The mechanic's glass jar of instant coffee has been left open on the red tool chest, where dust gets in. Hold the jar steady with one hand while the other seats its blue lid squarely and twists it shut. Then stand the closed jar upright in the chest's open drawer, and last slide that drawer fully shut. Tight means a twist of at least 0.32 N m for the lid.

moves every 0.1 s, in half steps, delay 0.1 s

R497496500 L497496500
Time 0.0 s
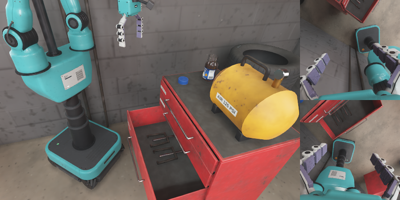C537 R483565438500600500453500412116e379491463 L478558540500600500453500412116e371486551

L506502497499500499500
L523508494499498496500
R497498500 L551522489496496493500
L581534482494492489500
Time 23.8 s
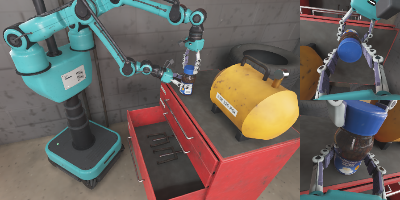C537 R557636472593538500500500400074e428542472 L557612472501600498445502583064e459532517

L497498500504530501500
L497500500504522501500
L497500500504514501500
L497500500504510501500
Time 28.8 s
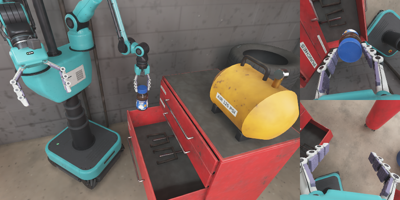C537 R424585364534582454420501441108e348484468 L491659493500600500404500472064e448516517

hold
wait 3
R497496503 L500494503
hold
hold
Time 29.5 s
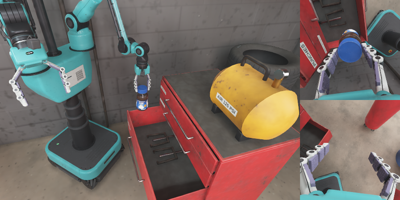C537 R423585364534582454419500441108e348484468 L491659493500600500404500472064e448516517

hold
hold
R499500501 L499498501
R499508501e504512496 L499506501e500512500
R499520501e503524497 L499516501e500524500
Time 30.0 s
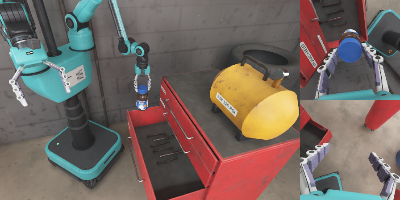C537 R423585364534582454419500441108e348484468 L491659493500600500404500472064e448517517

R497532503e501538499 L499528501e499536501
R497542503e503546497 L499540501e500546500
R497552503e504550493 L499550501e503556497
R499560501e507552490 L499558501e507562496
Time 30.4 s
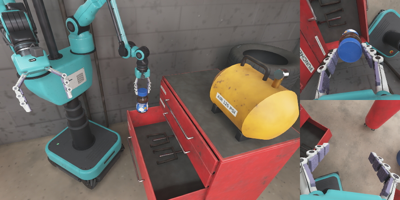C537 R423592364534582454419500441108e348490468 L491666494500600500404500472064e448522517

R499556501e506552492 L499554501e504558496
R499550501e504550493 L499548501e501554499
R499546501e504550496 L499544501e500552500
R497548503e504552496 L499546501e500552500
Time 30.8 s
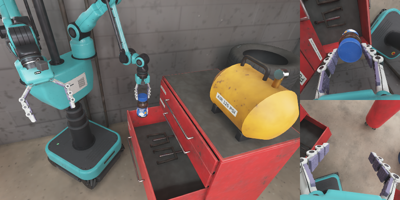C537 R423602364534582454419500441108e348499467 L491676493500600500404500472064e449532516

R499548501e503552497 L499544501e500552500
R499548501e503552497 L499546501e500552500
R499546501e503552497 L499542501e497550500
R497548503e503552497 L499544501e500552500
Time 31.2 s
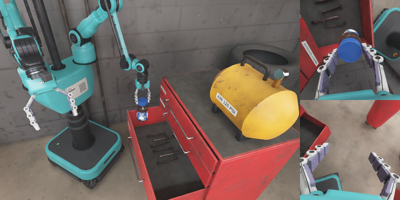C537 R423611364534582454419500441108e348508467 L491685494500600500404500472064e449541516

R497550503e503554497 L499546501e500554500
R499550501e503554497 L499548501e500556500
R499550501e503554497 L499548501e500556500
R499552501e504554496 L499550501e501556499
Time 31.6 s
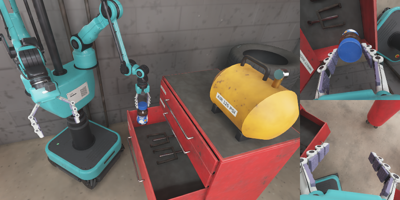C537 R423620364534582454419500441108e348517467 L491694494500600500404500472064e449550517

R497550503e504552496 L499548501e501554499
R497548500e503552497 L499546501e500552500
R497548500e503552497 L499546501e500552500
R499546501e503552497 L499544501e497550500
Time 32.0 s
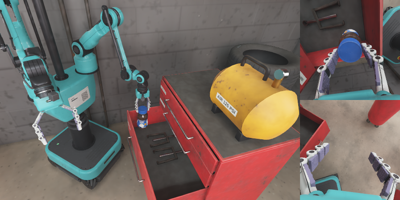C537 R423629364534582454419500441108e348526467 L491704494500600500404500472064e449560516

R499546501e503552497 L499544501e499550499
R499544501e501552499 L499540501e497548500
R499540501e499552501 L499536501e494544503
R497530503e497546503 L500526500e492536503
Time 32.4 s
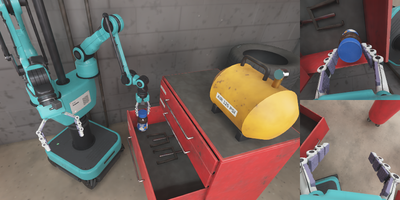C537 R423638364534582454419500441108e348535467 L491712494500600500404500472064e449568517

R497518503e499530501 L500514500
hold
L497498500
hold
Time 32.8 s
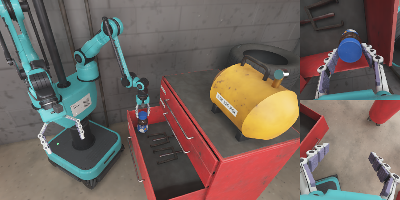C537 R423641364534582454419500441108e347541468 L491715494500600500404500472064e448573517

hold
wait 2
L499496501
L499500501
L499506501
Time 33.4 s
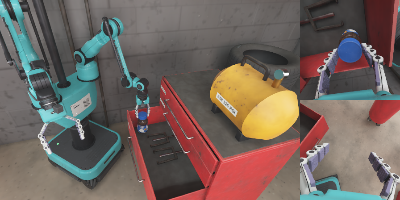C537 R423641364534582454419500441108e348541468 L491716493500600500404500472064e448573517

L499508501
L499510501
L499508501
L499508501
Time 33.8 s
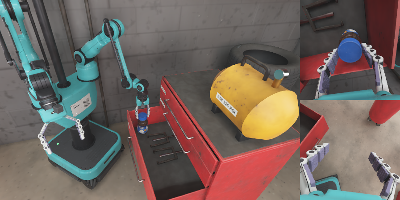C537 R423641364534582454419500441108e348541468 L491718493500600500404500472064e449575516

L500494500
L501494501
hold
hold
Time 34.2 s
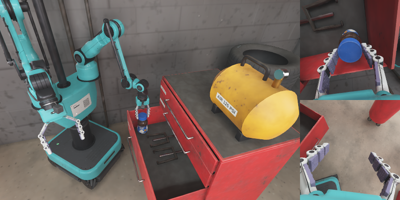C537 R423642364534582454419500441108e348541468 L491718493500600500404500472064e449575516

hold
hold
L499498501500500500526
hold
hold
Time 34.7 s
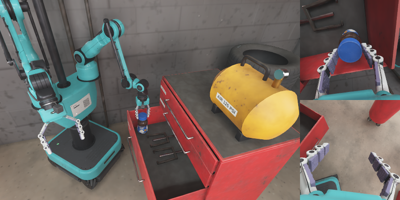C537 R423641364534582454419500441108e348541468 L491718494500600500404500472064e449575516

hold
hold
hold
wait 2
L500488500500498500500
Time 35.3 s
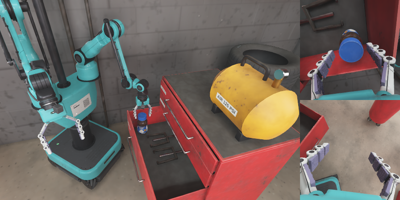C537 R423641364534582454419500441108e348541468 L491718494500600500404500472090e449575516

L500472500500490500500
L499446501500478500500
L497416500500464500500
L494400483501450496488
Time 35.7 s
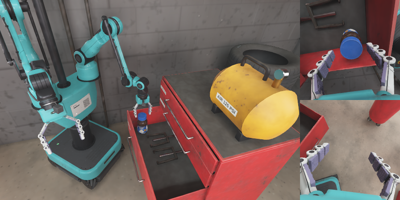C537 R423642364534582454419500441108e348541468 L491713493500600500406500465090e447572517

L484404448500434489500
L474428407501424482473
L466460370500422475500
L460486347499422470478
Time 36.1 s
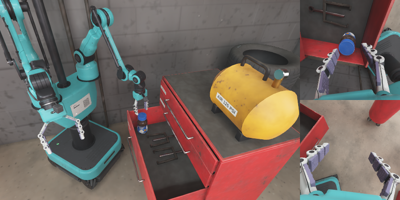C537 R423641364534582454419500441108e348541468 L489698483506600502427506432061e435561519

L456498337496422467500
L455502336491424466478
L455502336489424466500
L456502337484426465478
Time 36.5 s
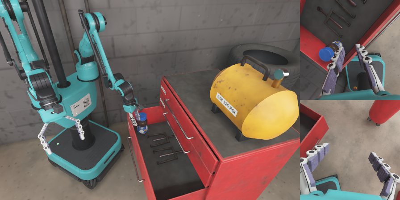C537 R423642364534582454419500441108e348541468 L482698455523597508468515407027e426564504

L456502337483426463500
L460516347480432458484
L470548366483440449500
L486582401487456442500
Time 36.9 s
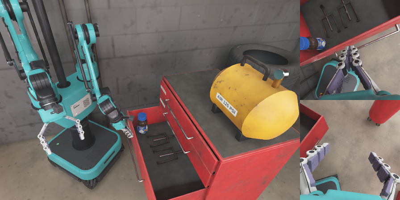C537 R423641364534582454419500441108e348541468 L475700428541590513513509401000e418574488

L506608446497474443500
L523604486501490453500
L540572511504498470500
L551536520504500484500
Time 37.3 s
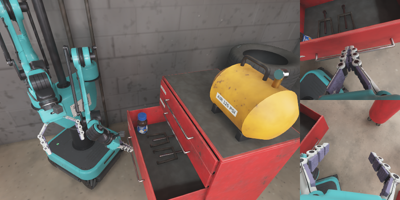C537 R423642364534582454419500441108e347541468 L476717418564574520529500404000e414598471

L561512521
L572502524
L592498530499500499500
L612498535
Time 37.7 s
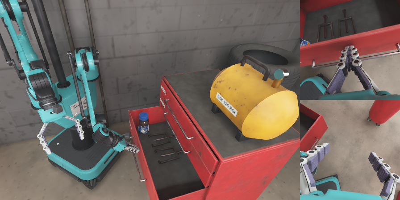C537 R423641364534582454419500441108e347541468 L486720421568571521529501404000e418604470

L619498537
R500496503 L619498537
L617498538
L617498538
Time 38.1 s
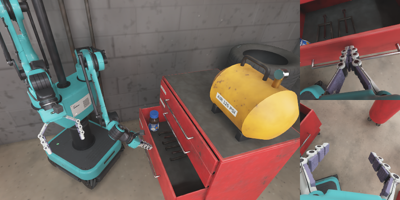C537 R423641364534582454419500441108e348541468 L506720427568571521529500404000e428606474

L617496538
L615496538
L606496535
L591496531
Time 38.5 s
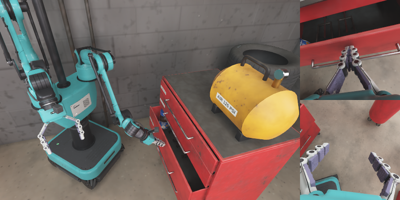C537 R423641364534582454419500441108e347541468 L526721433567571521529500404000e438609479

L572496524
L555496518
L538496513
L527496510
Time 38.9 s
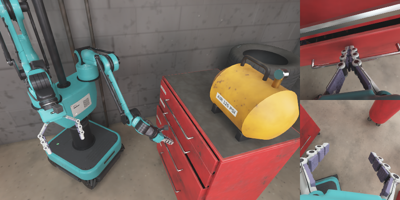C537 R423641364534582454419500441108e347541468 L538721437567571521529500404000e444612483

L518496507
L514496506
L513496507
L513496507
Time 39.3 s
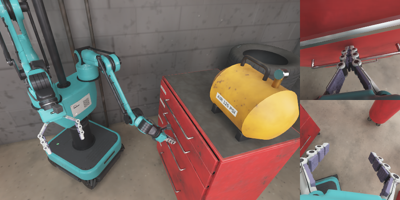C537 R423641364534582454419500441108e347541468 L541721438568571521529500404000e445613484

L513496507
L511496506
hold
L511496506
hold
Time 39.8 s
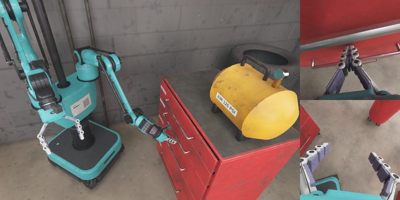C537 R423641364534582454419500441108e347541468 L541721438567571521529500404000e446613484

hold
L499492501
L480486497501500499525
L450472487500500503500
L422456479497500508540
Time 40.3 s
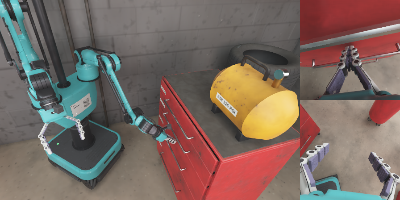C537 R424642364534582454419500441108e348541468 L540720438567571521529500404000e445613484

L409440475494500514540
R499496501 L415432477494500520540
L434438482494500520540
L452452486496500516540
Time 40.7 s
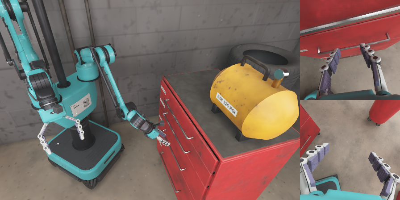C537 R423641364534582454419500441108e347541468 L526710433561577519529500404069e439600484

R500496503 L472472494497500508535
L486486497
hold
hold
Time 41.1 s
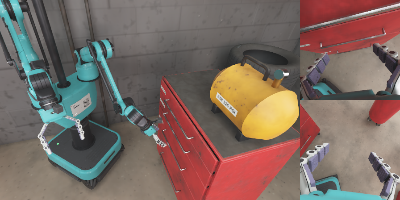C537 R423641364534582454419500441108e348541468 L521706432557580517529500404116e436593485

hold
hold
hold
hold
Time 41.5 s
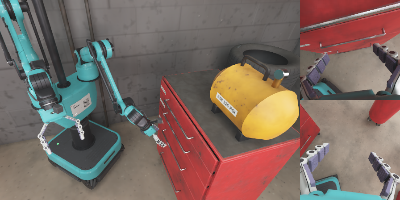C537 R423641364534582454419500441108e347541468 L521706432557580517529500404116e436593485

hold
hold
hold
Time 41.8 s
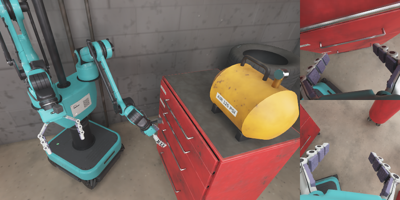C537 R423641364534582454419500441108e347541468 L521706432557580517529500404116e436593485

hold
hold
hold
hold
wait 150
done
